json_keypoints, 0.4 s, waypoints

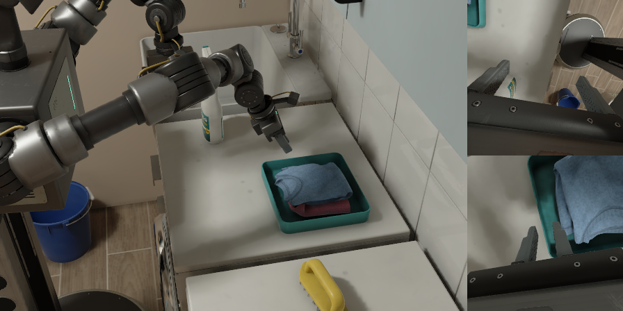R 653 91 97, 46 6 -89, 8 -100 -3, 26. L 375 99 254, 1 -13 -99, -99 -12 1, 110. Base. Camera 463 -1123 995, 3 79 -61, 100 -6 -3
{"right": {"points": [597.8, 84.0, 203.6, 651.2, 113.7, 97.9, 654.8, 68.4, 96.7]}, "left": {"points": [374.0, 115.3, 373.1, 310.6, 91.5, 254.6, 439.7, 106.9, 253.8]}, "base": [0.0, 0.0, 0.000]}

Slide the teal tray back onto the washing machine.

{"right": {"points": [598.1, 92.5, 140.5, 651.1, 122.5, 34.6, 656.5, 77.3, 34.3]}, "left": {"points": [373.9, 115.2, 373.4, 310.8, 91.3, 254.9, 439.5, 106.6, 254.1]}, "base": [0.1, 0.0, 0.000]}
